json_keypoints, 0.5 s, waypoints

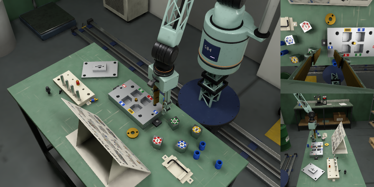R 725 141 107, 0 -1 -100, -15 -99 1, 64. Base. Camera 1390 741 1198, -44 -50 -75, -74 67 -1
{"arm": {"points": [724.6, 142.8, 227.2, 731.5, 182.5, 106.6, 718.6, 99.6, 107.8]}, "base": [0.0, 0.0, 0.000]}

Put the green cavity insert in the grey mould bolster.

{"arm": {"points": [704.4, 225.7, 207.5, 714.5, 266.5, 87.6, 694.7, 185.0, 87.5]}, "base": [0.0, -0.1, 0.000]}
